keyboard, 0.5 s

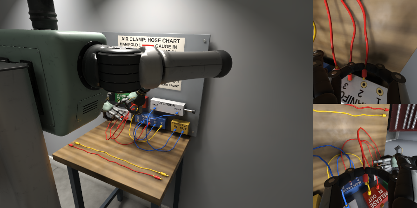R -135 399 872, -42 86 28, -79 -50 35, 0, tips 0 -10 128, 23 78 145, 0 7 131, -23 78 145. L -290 563 1077, 38 93 2, -86 34 39, 1, tips 0 11 129, 23 -96 134, 0 -8 131, -23 -97 134. Base. Camera 604, 1 37 93, 100 -3 0

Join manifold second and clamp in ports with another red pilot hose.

L> d4 r3 w15 x1
